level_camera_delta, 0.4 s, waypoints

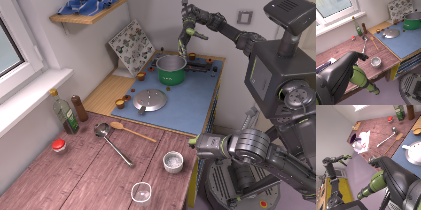R 136 461 896, 49 24 -84, -82 44 -36, 96, tips 15 -12 123, 21 106 124, 4 106 125, -13 107 122, -28 104 102. L 132 595 425, 15 94 31, 89 1 -45, 96, tips 15 12 123, 23 -106 124, 6 -106 125, -10 -40 66, -21 -39 60. Base. Camera 877, -5 67 74, 100 7 0

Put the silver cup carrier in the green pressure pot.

R474412523438517446500t500500500 Lt500500500i499500500m500500500r500500500l500500500 B500500500
